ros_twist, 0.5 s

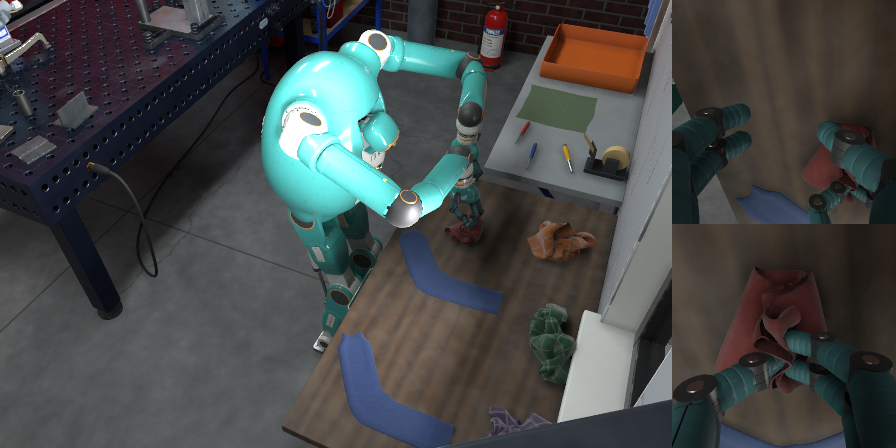R 438 -20 839, 21 0 -98, 96 -18 21, 0, tips 0 -6 142, 12 8 145, -12 7 145. L 377 104 896, 0 0 -100, 96 -26 0, 49, tips 0 34 145, 12 -33 147, -12 -32 147. Base. Camera 650 -1306 2078, -33 64 -70, 91 42 -4

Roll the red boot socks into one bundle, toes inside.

right_twist: {linear: {x: -0.015, y: -0.003, z: -0.016}, angular: {x: 0.01, y: 0.08, z: -0.06}}
right_gripper: {position: 0.000}
right_thumb: {thumb_x: 0.000, thumb_y: 0.000, thumb_z: 0.000}
right_index: {index_x: 0.000, index_y: 0.000, index_z: 0.000}
right_middle: {middle_x: 0.000, middle_y: 0.000, middle_z: 0.000}
left_twist: {linear: {x: 0.000, y: 0.000, z: 0.000}, angular: {x: 0.00, y: 0.00, z: 0.00}}
left_gripper: {position: 0.049}
left_thumb: {thumb_x: 0.000, thumb_y: 0.000, thumb_z: 0.000}
left_index: {index_x: 0.000, index_y: 0.000, index_z: 0.000}
left_middle: {middle_x: 0.000, middle_y: 0.000, middle_z: 0.000}
cmd_vel: {linear: {x: 0.000, y: 0.000}, angular: {z: 0.000}}
